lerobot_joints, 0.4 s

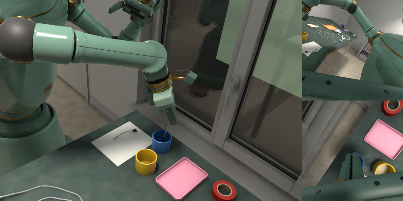R joints -42 145 52 83 -91 64 10, 699 -239 122, 37 9 -92, 22 -97 -1, 3. L joints 56 17 2 114 -101 118 -54, 446 116 267, -27 -96 -7, -93 25 26, 110. Torso joints 147. Camera 730 -876 627, -13 81 -58, 97 21 8
{"right_j1.pos": -42.3, "right_j2.pos": 144.7, "right_j3.pos": 52.5, "right_j4.pos": 82.7, "right_j5.pos": -90.9, "right_j6.pos": 63.7, "right_j7.pos": 10.4, "right_grip.pos": 2, "left_j1.pos": 56.3, "left_j2.pos": 17.2, "left_j3.pos": 1.8, "left_j4.pos": 114.2, "left_j5.pos": -101.4, "left_j6.pos": 118.0, "left_j7.pos": -54.2, "left_grip.pos": 100, "t1.pos": 147.3}

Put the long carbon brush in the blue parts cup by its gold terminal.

{"right_j1.pos": -44.9, "right_j2.pos": 143.8, "right_j3.pos": 50.5, "right_j4.pos": 86.6, "right_j5.pos": -93.7, "right_j6.pos": 57.8, "right_j7.pos": 16.6, "right_grip.pos": 4, "left_j1.pos": 56.3, "left_j2.pos": 17.2, "left_j3.pos": 1.8, "left_j4.pos": 114.2, "left_j5.pos": -101.4, "left_j6.pos": 118.0, "left_j7.pos": -54.2, "left_grip.pos": 100, "t1.pos": 147.3}
